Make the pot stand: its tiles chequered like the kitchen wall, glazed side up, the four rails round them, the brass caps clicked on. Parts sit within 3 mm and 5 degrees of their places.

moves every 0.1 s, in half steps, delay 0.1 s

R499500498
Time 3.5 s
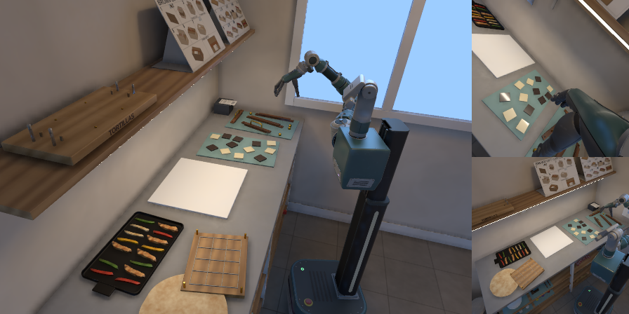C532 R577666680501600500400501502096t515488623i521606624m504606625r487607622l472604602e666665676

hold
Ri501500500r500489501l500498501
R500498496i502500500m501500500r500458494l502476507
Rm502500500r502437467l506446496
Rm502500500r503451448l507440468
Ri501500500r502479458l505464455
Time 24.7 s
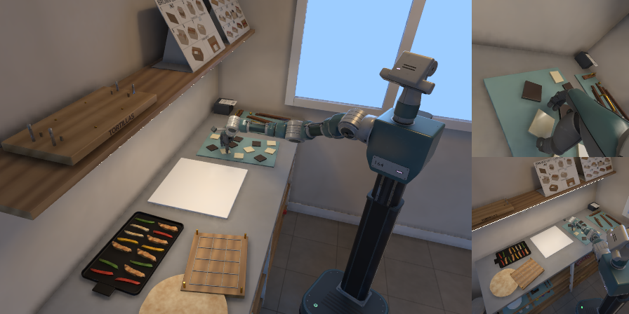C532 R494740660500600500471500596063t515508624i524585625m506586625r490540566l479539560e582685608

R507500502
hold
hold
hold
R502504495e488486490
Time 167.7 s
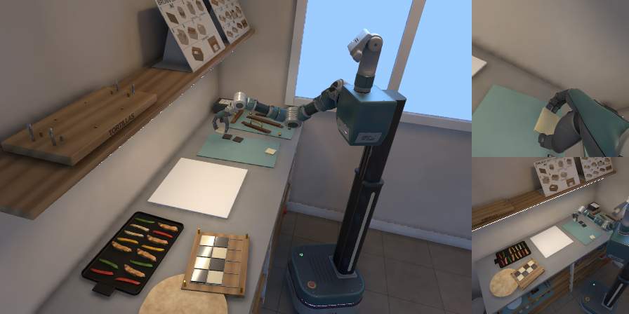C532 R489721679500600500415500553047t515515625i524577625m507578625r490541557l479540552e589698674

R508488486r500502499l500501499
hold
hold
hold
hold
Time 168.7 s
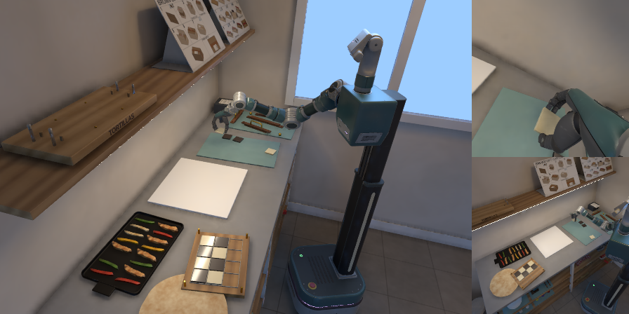C532 R488719673500600500414500552047t515515625i524577625m507578625r490543556l478541551e587698671

B506530551
B507535560
B507539567
B507542573
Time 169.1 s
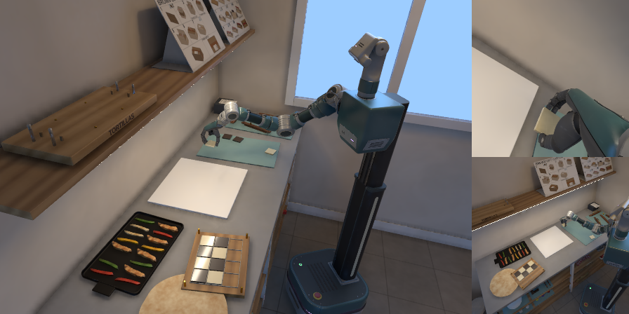C532 R477719635500600500408500539047t515515625i524577625m507578625r490543556l478541551e575698649

B508544576
B508545578
B508545578
B507543576
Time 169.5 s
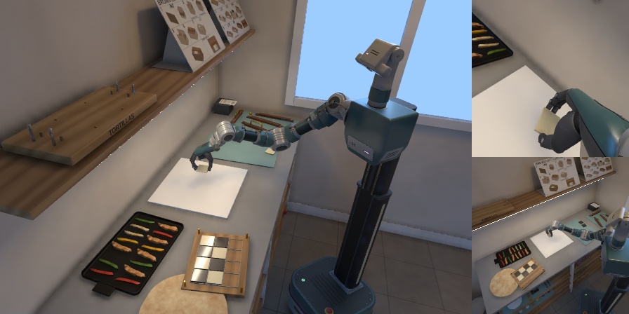C532 R470719576500600500401500517047t515515625i524577625m507578625r490543556l478541551e563698611

B507541571
B507537565
B506533557
B505527547
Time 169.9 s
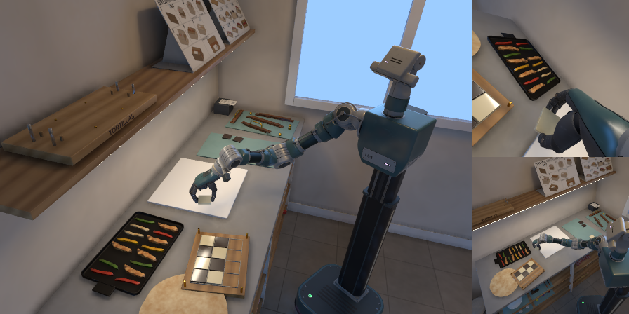C532 R478718514500600500400500494047t515515625i524577625m507578625r490543556l478541551e560698574

B504521536
Rt502514498l500501500 B503514525
B502507513
hold
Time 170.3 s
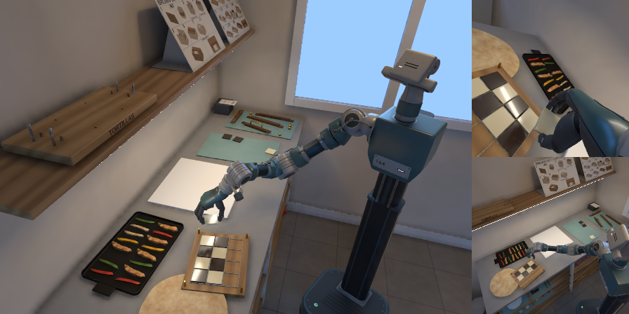C532 R486719489500600500401500484047t515515625i524577625m507578625r490543556l478542551e562698553

hold
hold
hold
hold
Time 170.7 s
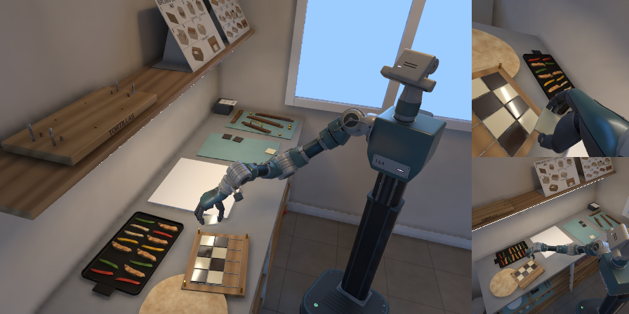C532 R486719489500600500401500484047t515515625i524577625m507577625r490543556l478542551e562698552

hold
hold
hold
R512504498
R521510494
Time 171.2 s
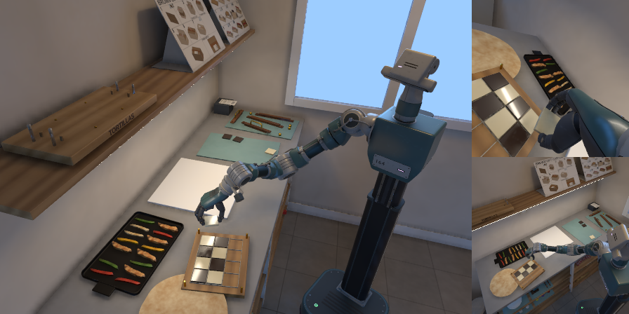C532 R486719489500600500401500484047t515515625i524577625m507577625r490543556l478542551e562698552

R533518490497504503500
R540522487496510506500
R548530484493516511500
R553532482492520514500
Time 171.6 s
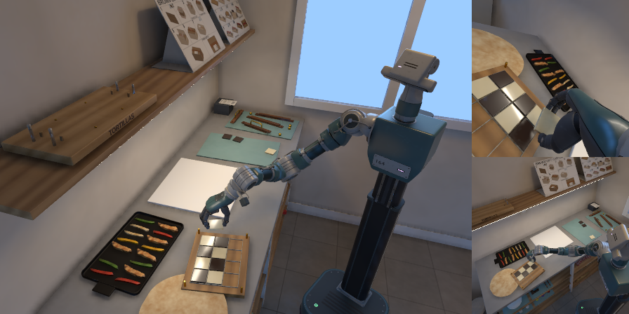C532 R492722487498600498401498487047t515515625i524577625m507577625r490543556l478542551e566702553

R551532483492522514500
R546528485494520513500
R540526487495516510500
R536522489495514510500
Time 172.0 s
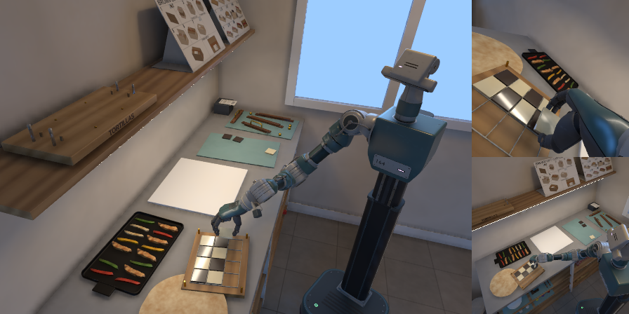C532 R500728483489599494401489501047t515515625i524577625m507577625r490543556l478542551e575709553

R531518491496510508500
R527516492498506505500
R519510495
R515508494
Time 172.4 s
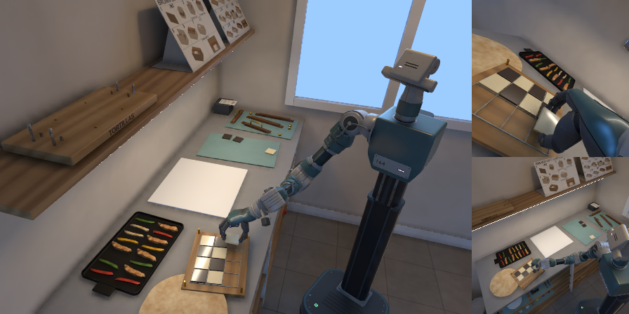C532 R507734481481598492402482510047t515515625i524577625m507577625r490543556l478542551e581714552

R511504496
R509502497
R506500500
hold
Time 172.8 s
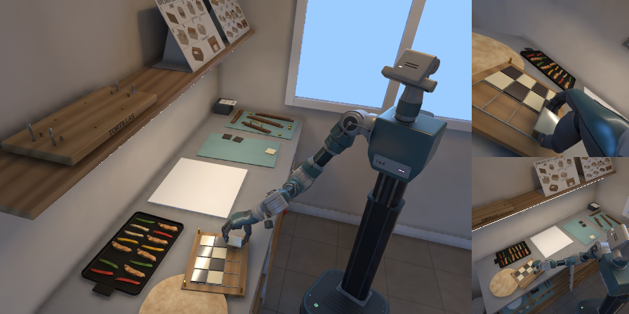C532 R509735480481598492402482511047t515515625i524577625m507577625r490543556l478542551e583714552

R503498501
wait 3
Rt500514498i499493500
hold
hold
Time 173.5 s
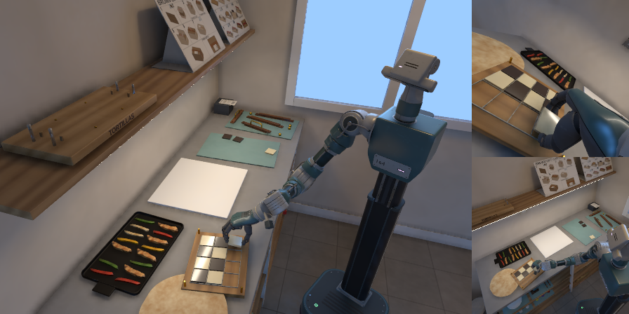C532 R510735480481598492402482511047t515515625i524577626m507578625r490543556l478542551e583714552

R503506501
R503516503498500501500
R503516503
R503508503
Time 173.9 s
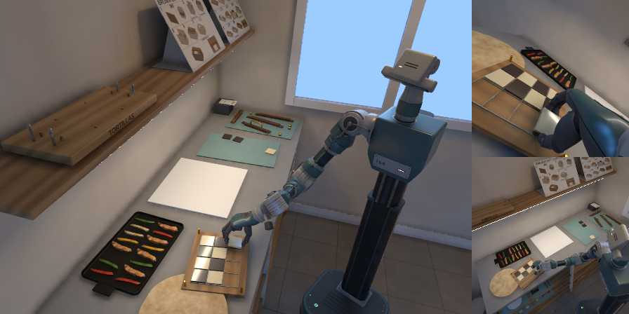C532 R510738480481598491402482511047t515515625i524577626m507578625r490543556l478542551e583715552

R506504504
R508502505
R510498505
R508496505
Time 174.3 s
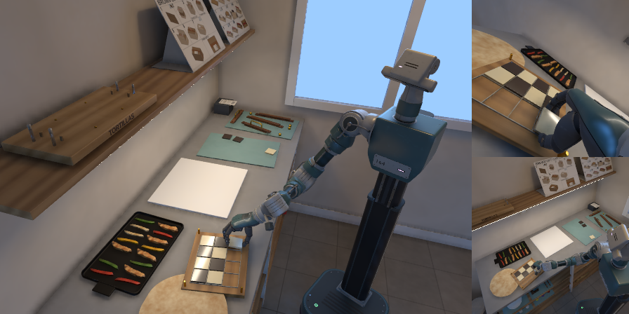C532 R510739481481598491402482511047t515515625i524577626m507578625r490543556l478542551e584715553

R508498504
R508500504
hold
hold
Rt500509499i499493499m499494499
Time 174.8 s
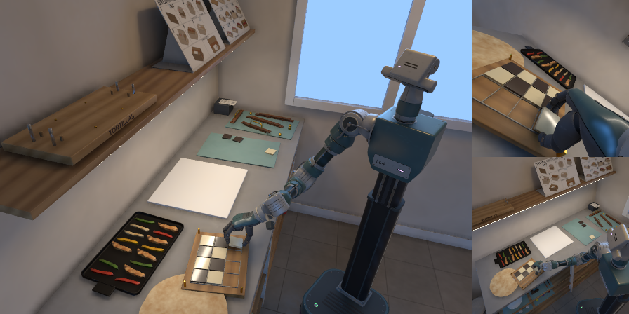C532 R511738481481598491402482511047t515516624i524578626m507579626r490543556l478542551e585716554

R505502502t500503500i500498500m500498500
Rt500499500i500501500m500501500
Rt500499500i500501500m500501500
Rt500498500i500501500m500501500
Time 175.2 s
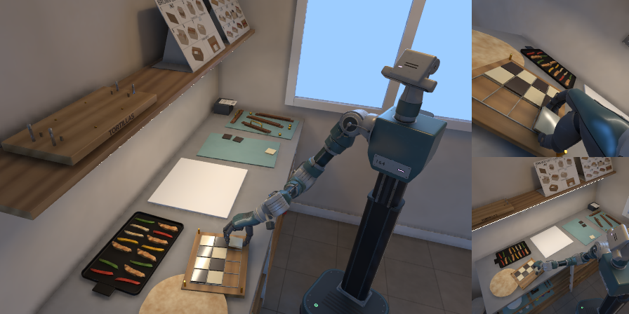C532 R511738482481598491402482511050t516515625i524580626m507581626r490543556l478542551e585716554

Rt500497500i500501500m500502500
Rt500494500i500505500m500505500r500499501l500499501
R502498499t500494500r500497503l500500503
Rr500498506l500499504
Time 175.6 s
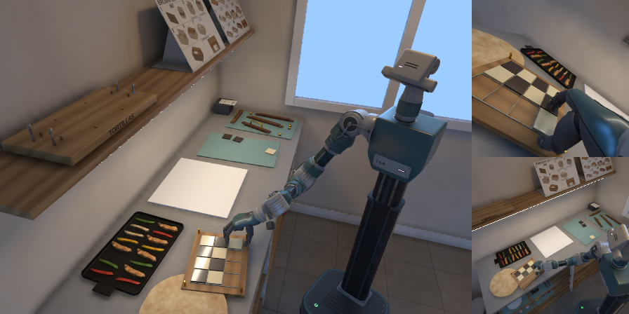C532 R511739482481598491402482511058t515511625i524584626m507584626r490542557l478541552e585716554

Rm500501499l501498506
Rr500500503l501498503
Rr500500502l501500502
Rr500500502l501500502
Rr500500502
Rr500500502
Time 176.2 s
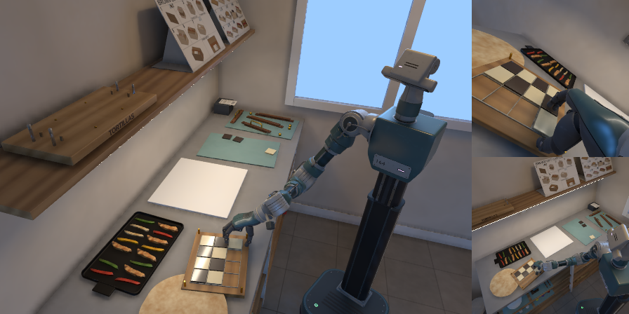C532 R511739482481598491402482511063t515508625i524585626m507586625r490540564l479540558e585716554

R501498502r500500502
R495492504e489494506
R486482509
R475472514500494496500
R466464517503488490500
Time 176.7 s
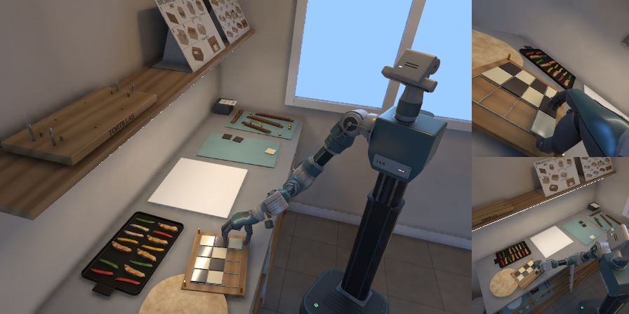C532 R510738482481598491402482511063t515508625i524585626m507586625r490540566l479540559e583715555

R455454523508482488500
R451452524510478486500
R453450522509476484500
R457454522510478486500
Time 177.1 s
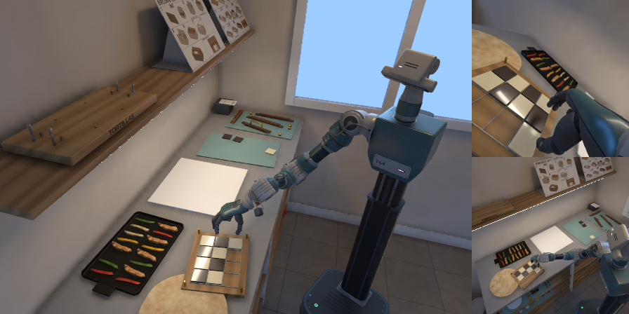C532 R500729487490599494400490498063t515508625i524585626m507586625r490540566l479540559e574708557

R463458520509482490500
R468466516506488493500
R479476512
R490484508
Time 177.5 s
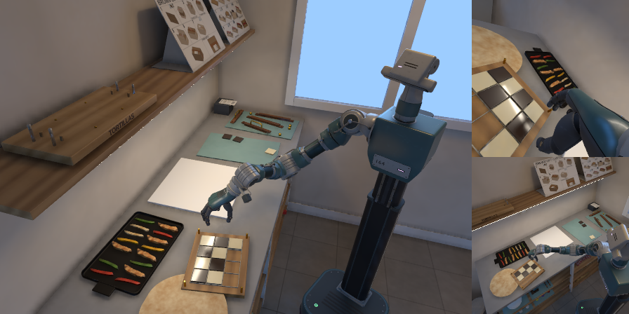C532 R492720491500600500401500484063t515508625i524585626m507586625r490540566l479540559e565700557

R497492503500500500500
hold
hold
hold
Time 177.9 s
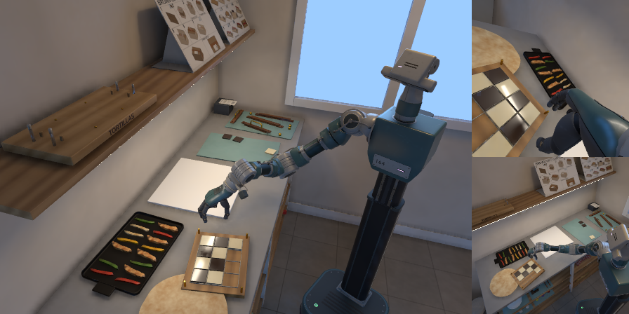C532 R490718492500600500401500484063t515508625i524585626m507586625r490540566l479540559e564699557

hold
B500499499
B498496494
B494490483
B490482470
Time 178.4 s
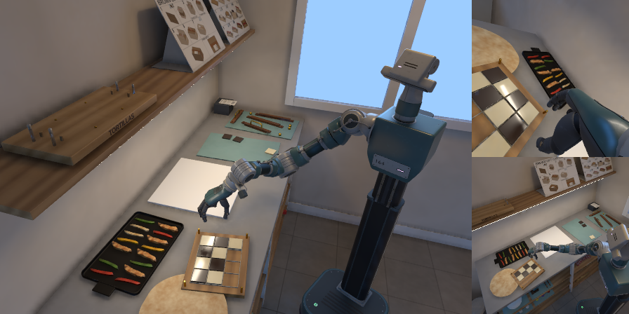C532 R489719495500600500401500485063t515508625i524585626m507586625r490540566l479540559e564699558

B486475457
B482468447
B478464438
B475460432
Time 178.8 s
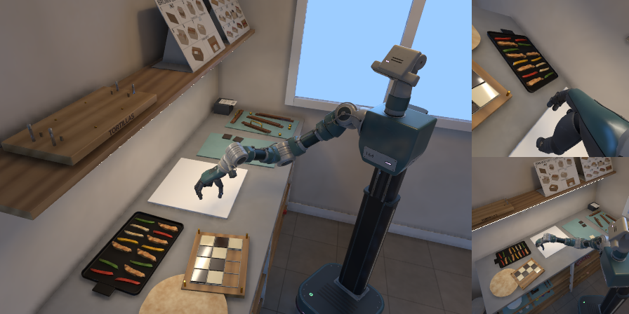C532 R483719526500600500400500496063t515508625i524585626m507586625r490540566l479540559e564699581

R506496498 B473457427
B472456423
B472456422
B473456423
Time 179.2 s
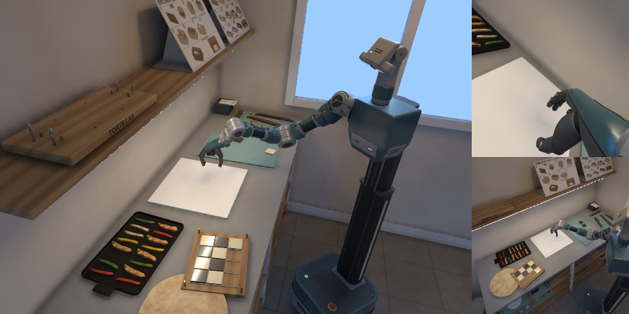C532 R482719594500600500402500520063t515508625i524585626m507586625r490540566l479540559e572699622

B474457426
B475460431
B478464438
B482470447
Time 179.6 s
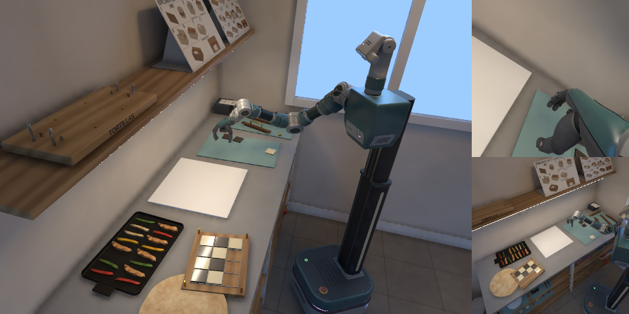C532 R494719652500600500409500541063t515508625i524585626m507586625r490540566l479540559e589699661

B485476457
B489482469
B494488482
B498495493
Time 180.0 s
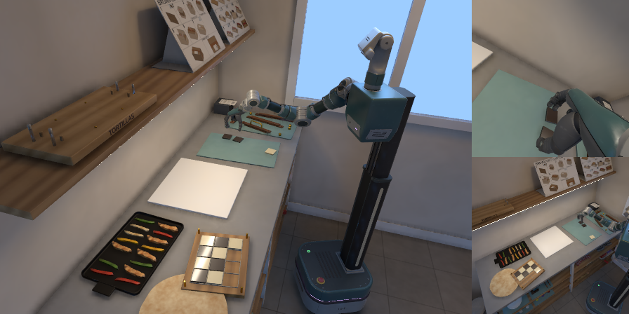C532 R507718682500600500414500551063t515508625i524585626m507586625r490540566l479540559e604699682

hold
hold
hold
hold
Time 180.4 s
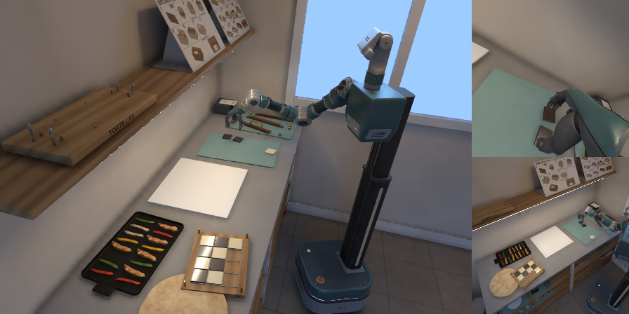C532 R507718683500600500414500552063t515508625i524585626m507586625r490540566l479540559e605699684

hold
hold
hold
hold
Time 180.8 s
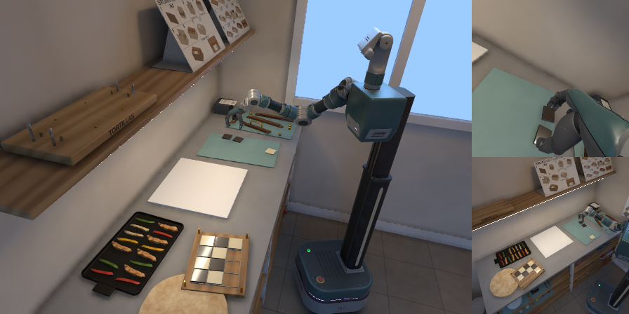C532 R507718684500600500415500552063t515508625i524585626m507586625r490540566l479540559e605699685

R498506507
R495516515
R489528528500494500500
R484538536500486500500
R480546544501480502500
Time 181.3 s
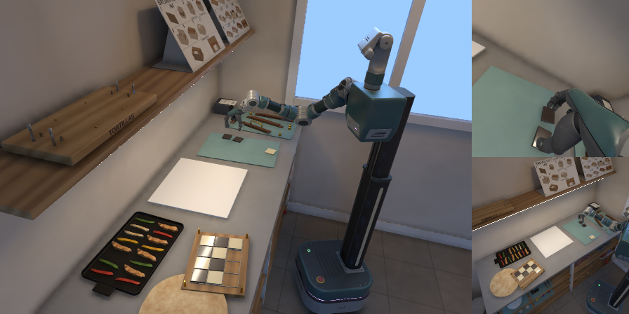C532 R506722687501600500414500550063t515508625i524585626m507586625r490540566l479540559e605699685

R479548546501476502500
R482544543501476502500
R484536538501480502500
R487530528501486502500
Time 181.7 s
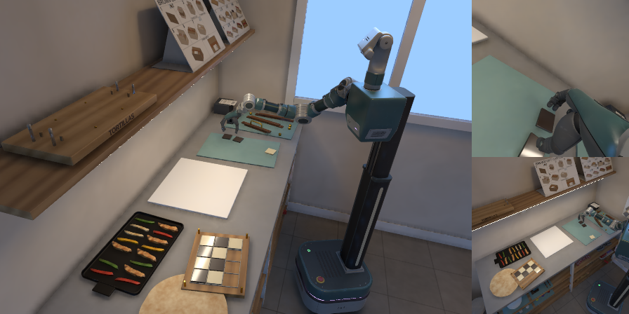C532 R501732697501600500407501536063t515508625i524585626m507586625r490540566l479540559e605697688

R491522522501490502500
R495516515
R497510510
R498506505
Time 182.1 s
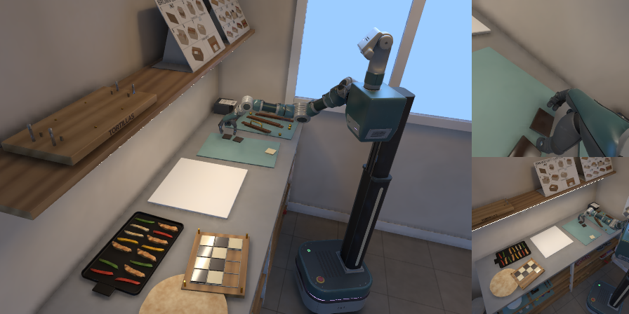C532 R498738703500600500404500528063t515508625i524585626m507586625r490540566l479540559e604695688

R500504504
hold
hold
hold
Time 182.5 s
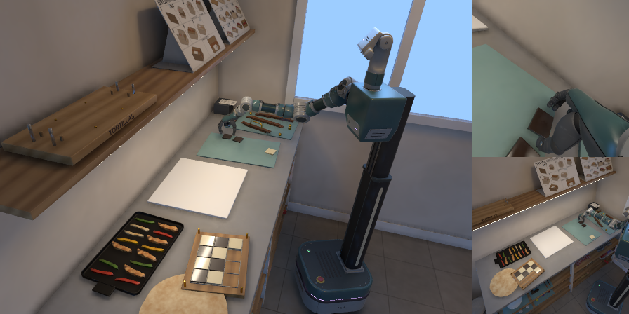C532 R497739704500600500404500528063t515508625i524585626m507586625r490540566l479540559e603695688

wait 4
R501498497
hold
hold
R503498497
hold
hold
R501506497
R501514497
R501518497
